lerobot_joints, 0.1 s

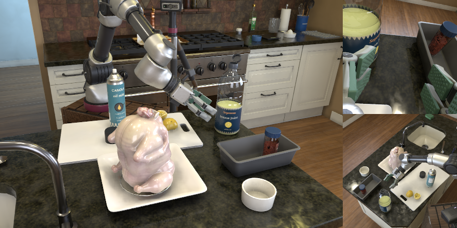R joints -57 30 85 63 52 -98, 512 563 145, -38 71 -59, 88 47 1, 76. Camera 1452 833 579, -83 -36 -43, -40 92 1
{"j1.pos": -56.8, "j2.pos": 30.5, "j3.pos": 85.5, "j4.pos": 63.1, "j5.pos": 52.4, "j6.pos": -97.8, "grip.pos": 67}

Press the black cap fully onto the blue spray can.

{"j1.pos": -52.7, "j2.pos": 28.3, "j3.pos": 89.6, "j4.pos": 61.4, "j5.pos": 59.8, "j6.pos": -104.0, "grip.pos": 77}
